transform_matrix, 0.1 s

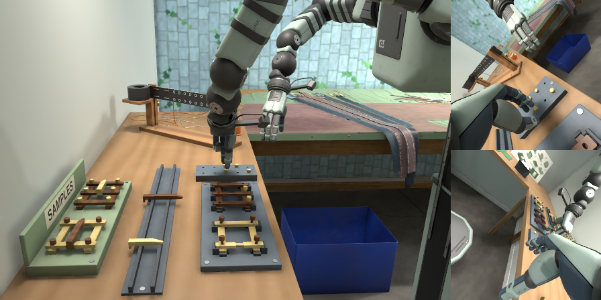R 328 -209 68, -1 0 -100, 36 93 -1, 81, tips 13 -10 103, 18 89 104, 3 90 105, -11 90 102. L 460 -29 53, -1 -1 -100, -9 100 -1, 16, tips 13 -25 105, 20 -53 106, 6 -54 105, -8 -34 55. Base. Camera 440 859 399, 3 -94 -34, -100 -3 1
right matrix: -0.934 0.356 -0.012 0.328 0.356 0.934 -0.002 -0.209 0.011 -0.007 -1.000 0.068; gripper: 0.081; thumb: 0.013 -0.010 0.103; index: 0.018 0.089 0.104; middle: 0.003 0.090 0.105; ring: -0.011 0.090 0.102
left matrix: -0.996 -0.085 -0.006 0.460 -0.085 0.996 -0.006 -0.029 0.007 -0.005 -1.000 0.053; gripper: 0.016; thumb: 0.013 -0.025 0.105; index: 0.020 -0.053 0.106; middle: 0.006 -0.054 0.105; ring: -0.008 -0.034 0.055
base: 0.000 0.000 0.000

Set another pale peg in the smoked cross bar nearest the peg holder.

right matrix: -0.934 0.356 -0.012 0.328 0.356 0.935 -0.002 -0.208 0.011 -0.007 -1.000 0.068
left matrix: -0.996 -0.086 -0.003 0.466 -0.086 0.996 -0.007 -0.045 0.003 -0.007 -1.000 0.045; thumb: 0.012 -0.026 0.104; index: 0.020 -0.054 0.105; middle: 0.005 -0.054 0.104
